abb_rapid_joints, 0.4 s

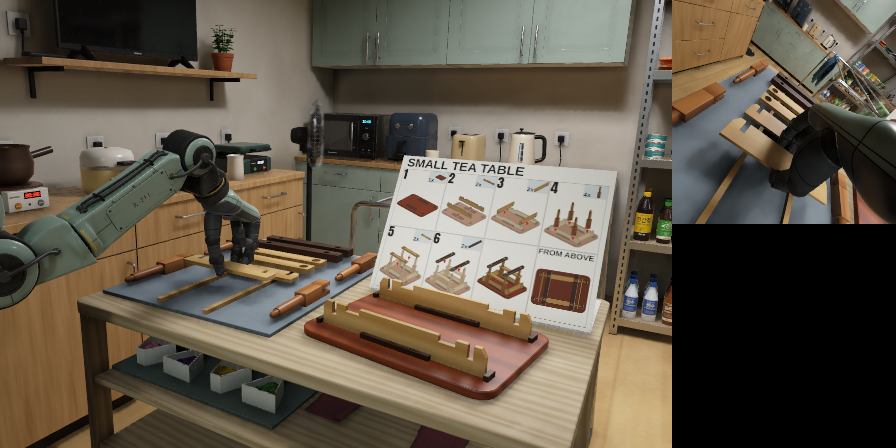R joints 20 7 113 8 -84 -12, 578 -134 58, 0 0 -100, 99 -11 0, 37, tips 20 27 149, 30 84 150, 8 83 150, -13 50 70. Torso joints 655. Base. Camera -320 -729 381, 90 37 -22, 38 -92 2
MoveAbsJ [20.5,6.7,113.3,8.4,-84.0,-12.5], vmax, fine, tool0;
g_MoveTo 36.9;
Set_thumb [19.6,27.5,148.6];
Set_index [30.5,83.6,149.8];
Set_middle [8.1,83.5,150.1];
Set_ring [-13.4,49.7,69.7];
Set_torso [654.8];
Set_base [0.0,0.0,0.0];

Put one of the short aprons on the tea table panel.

MoveAbsJ [20.8,6.2,114.2,7.9,-83.4,-11.8], vmax, fine, tool0;
g_MoveTo 22.0;
Set_thumb [20.6,42.3,145.4];
Set_index [29.6,75.4,148.0];
Set_middle [7.8,75.8,147.3];
Set_ring [-13.4,52.0,67.9];
Set_base [0.1,0.0,0.0];
